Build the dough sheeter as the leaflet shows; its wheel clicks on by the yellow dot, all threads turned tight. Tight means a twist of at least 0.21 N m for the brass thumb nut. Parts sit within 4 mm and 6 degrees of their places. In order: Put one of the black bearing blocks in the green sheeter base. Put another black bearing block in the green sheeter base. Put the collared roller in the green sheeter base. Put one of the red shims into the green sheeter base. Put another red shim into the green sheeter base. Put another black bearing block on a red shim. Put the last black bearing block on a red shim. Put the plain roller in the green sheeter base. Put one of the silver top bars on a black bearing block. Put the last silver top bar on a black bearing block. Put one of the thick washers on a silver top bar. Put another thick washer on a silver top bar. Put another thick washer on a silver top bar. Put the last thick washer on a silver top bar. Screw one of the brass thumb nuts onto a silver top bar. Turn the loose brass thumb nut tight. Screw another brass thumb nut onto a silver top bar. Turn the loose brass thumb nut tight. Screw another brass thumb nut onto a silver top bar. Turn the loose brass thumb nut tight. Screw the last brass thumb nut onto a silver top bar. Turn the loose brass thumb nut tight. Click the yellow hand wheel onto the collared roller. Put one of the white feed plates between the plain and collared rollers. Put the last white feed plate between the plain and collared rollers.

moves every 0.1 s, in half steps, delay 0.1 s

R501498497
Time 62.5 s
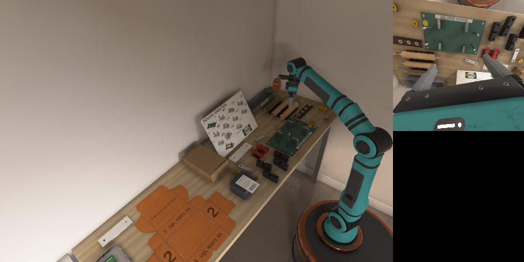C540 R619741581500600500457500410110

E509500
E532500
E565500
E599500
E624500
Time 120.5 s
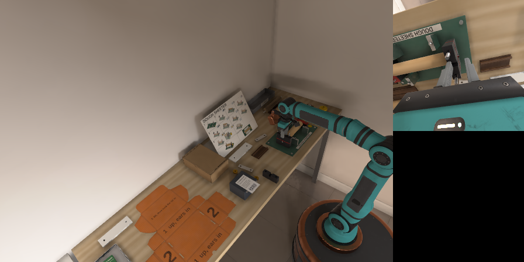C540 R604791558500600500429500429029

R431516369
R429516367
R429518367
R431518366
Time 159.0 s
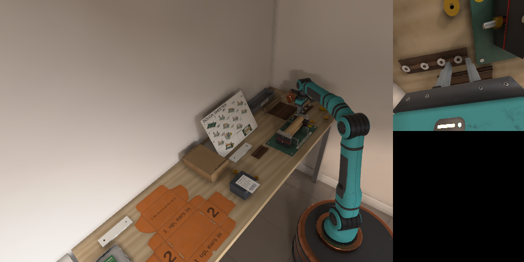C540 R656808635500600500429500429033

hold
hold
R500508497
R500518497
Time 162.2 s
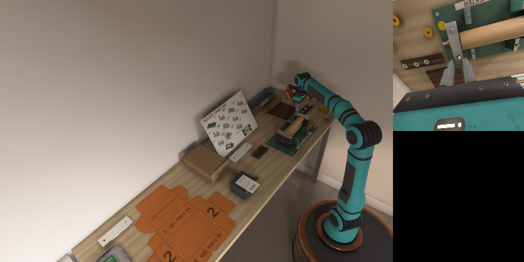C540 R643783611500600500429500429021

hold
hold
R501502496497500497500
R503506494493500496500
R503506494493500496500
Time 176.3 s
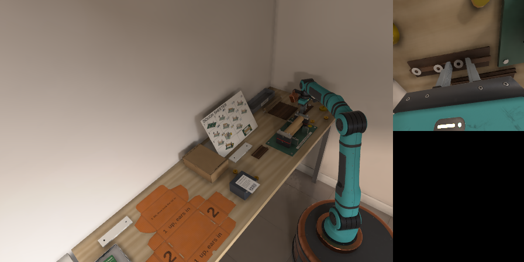C540 R665813643500600500429500429027

hold
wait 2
R501474496
R501448493
R496414473
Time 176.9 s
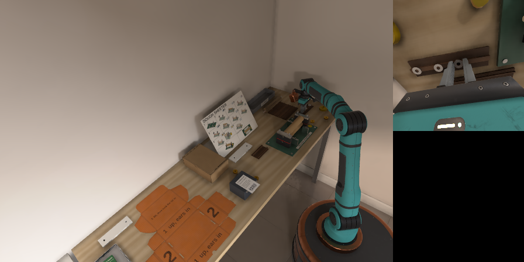C540 R665812643500600500429500429021

R490394448
R481392414
R477402390
R472420373
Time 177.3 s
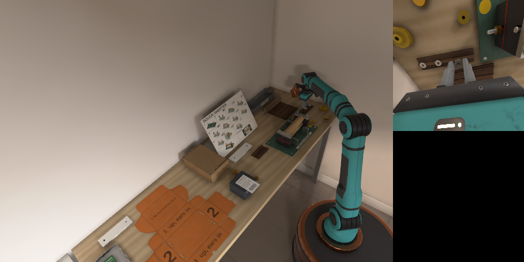C540 R663795633500600500429500429021

R472434364
R470442366
R473452374
R479474402
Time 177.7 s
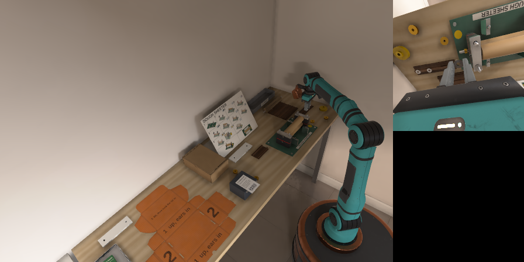C540 R657783610501600500429500429021

R487496434
R494506466
hold
hold
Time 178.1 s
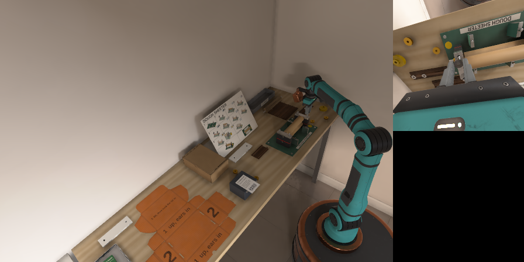C540 R655782599500600500429500429021

hold
R501506496
R500516494500500503500
R499524496
R500524497
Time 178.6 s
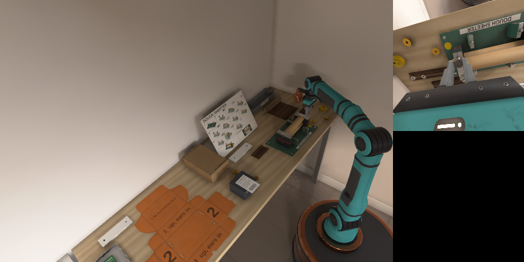C540 R655784599500600499429500429021

R501528499
R501530499
R501520499
R501510496
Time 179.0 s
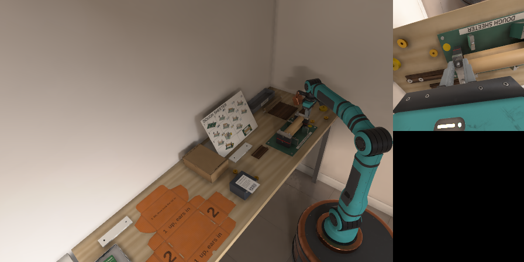C540 R655789599499600499429499429021

R501500496
hold
hold
hold
R500498497500500500510
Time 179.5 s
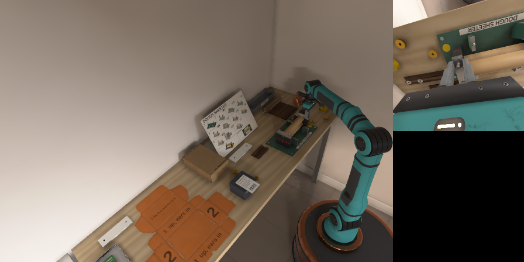C540 R655790599499600499429499429021

R500498497500500500507
hold
hold
R503494497
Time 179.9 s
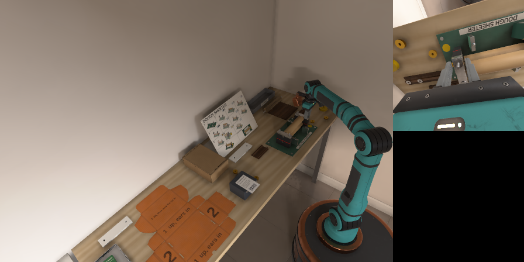C540 R655790599499600499429499429031

R503476497
R503454500
R506428511
R511418528501500499505
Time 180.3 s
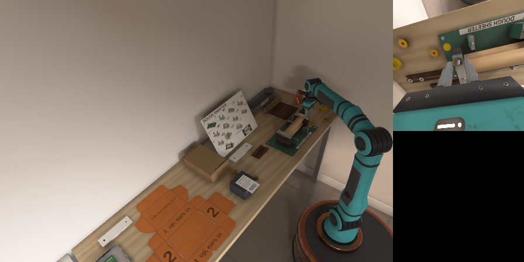C540 R655786599499600499429499429028

R521440558
R531476585
R538520606
R543548613
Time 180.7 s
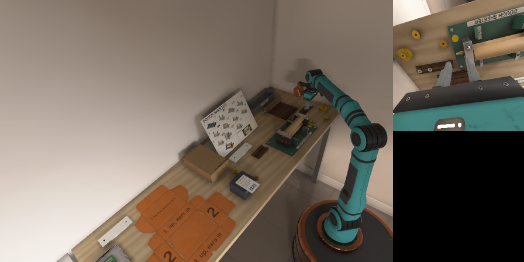C540 R659777610500600500429500429033

R543562613
R543566613
R543568613
R541572612
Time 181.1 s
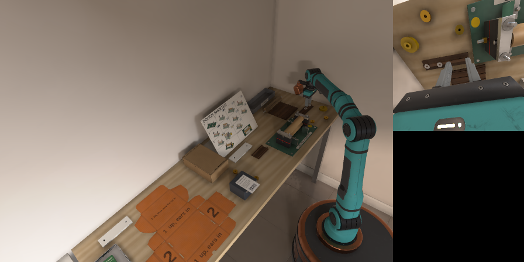C540 R666788631500600499429499429033

R540578605
R534582590
R524576564
R514562534
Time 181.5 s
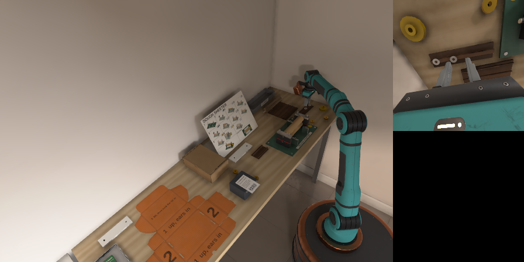C540 R672802649500600499429499429033

R507536513
hold
hold
hold
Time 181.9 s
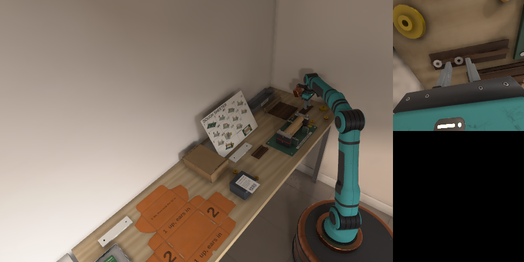C540 R674809652500600500429499429033

hold
R500508497
R497518497
R497524497
R499518499
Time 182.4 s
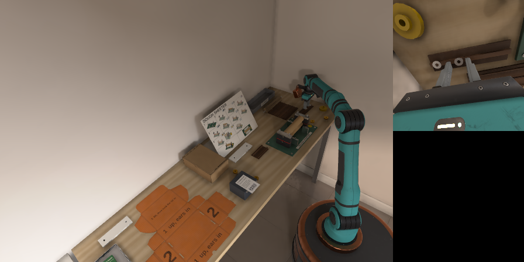C540 R673811652500600500429500429033

R501510499
hold
hold
R501498496501500499484
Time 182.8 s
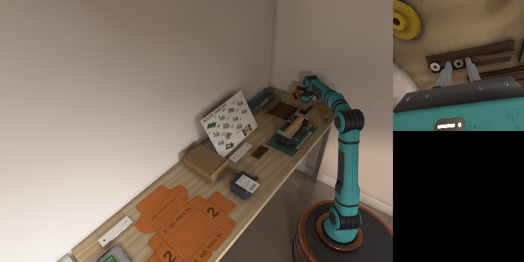C540 R673813652500600500429500429033

hold
R500496497
hold
hold
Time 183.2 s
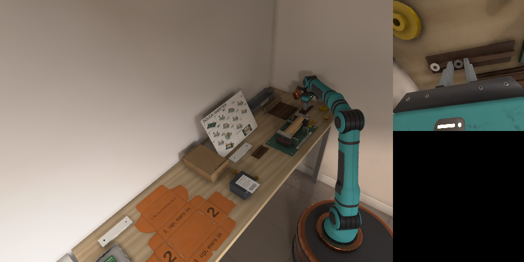C540 R673813652500600500429500429021

hold
hold
R501498499500500500496
hold
hold
R501496496
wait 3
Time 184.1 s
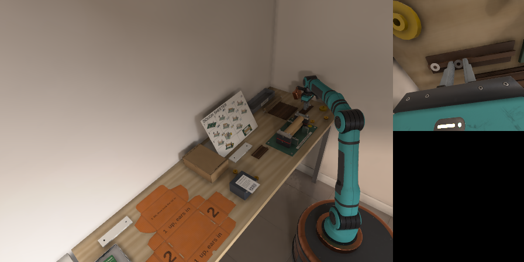C540 R673813652501600500429500429021

R501478499
R500452497
R499414496
R494388492
R480376475
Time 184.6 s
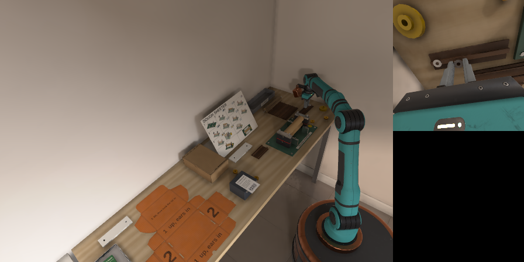C540 R673807652501600500429500429021

R462382453
R441406427
R422436408
R412464395
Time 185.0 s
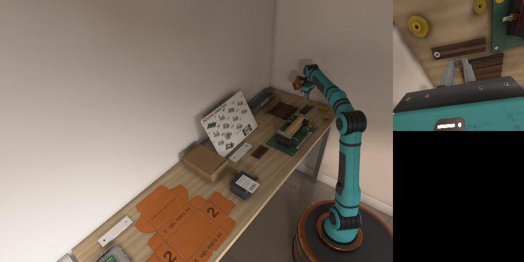C540 R668787645501600500429501429021

R408480391
R408488391
R408490391
R407492390
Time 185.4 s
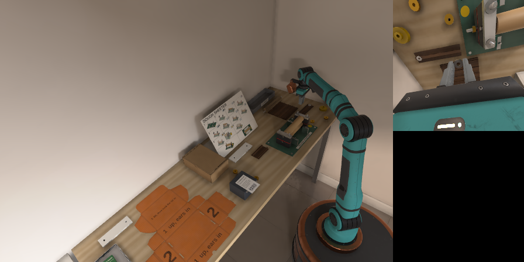C540 R652782627501600500429501429021

R408492388
R408490388
R407490390
R407490390
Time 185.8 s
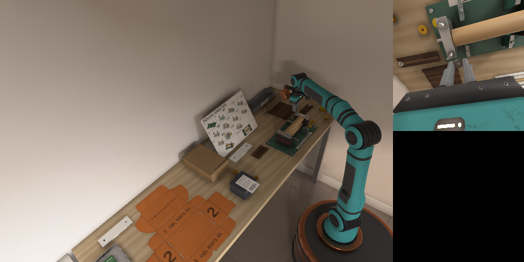C540 R635782608501600500429501429021

R407490390
R407490390
R408490391
R409492393
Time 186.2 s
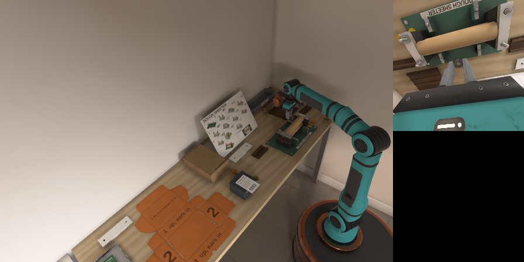C540 R619780589501600500429501429021

R416496400
R436506422
R458518449
R480516475
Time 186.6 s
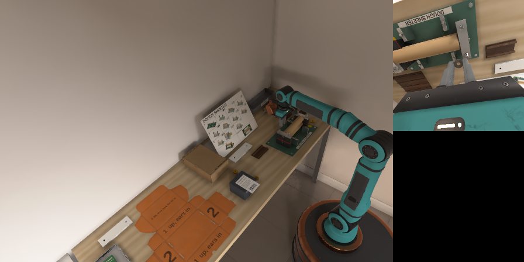C540 R604780572501600501429501429021

hold
hold
hold
hold
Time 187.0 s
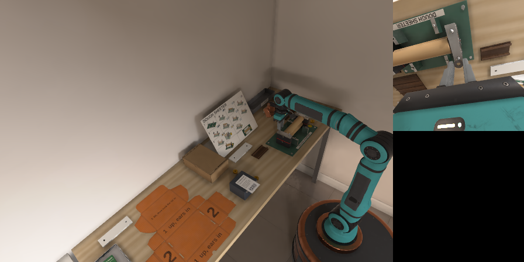C540 R601782569501600500429500429021

hold
R501506499
R500516500
R500522500
R501524499
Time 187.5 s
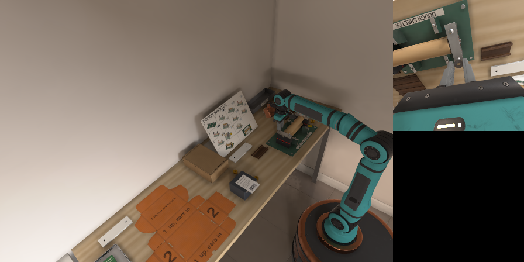C540 R601784569500600500429500429021

R501528496
R501528496
R500520497
R501510499
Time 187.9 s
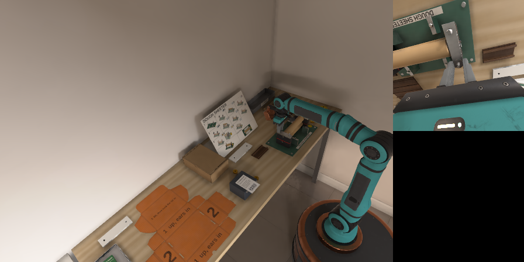C540 R601789569501600500429500429021

hold
hold
hold
R500496497500500500510
R500496497500500500507
